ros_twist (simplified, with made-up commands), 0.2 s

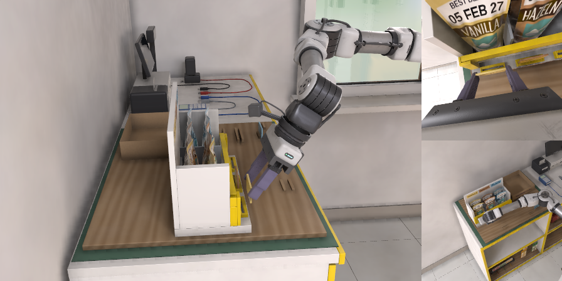R 621 584 87, 52 21 -83, 38 -92 1, 59. Base. Camera 420 1350 527, 32 -86 -40, -94 -34 -3

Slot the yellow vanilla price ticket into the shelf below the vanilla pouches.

twist: {linear: {x: 0.041, y: 0.018, z: -0.041}, angular: {x: 0.00, y: 0.00, z: 0.00}}
gripper: {position: 0.051}
cmd_vel: {linear: {x: 0.000, y: 0.000}, angular: {z: 0.00}}
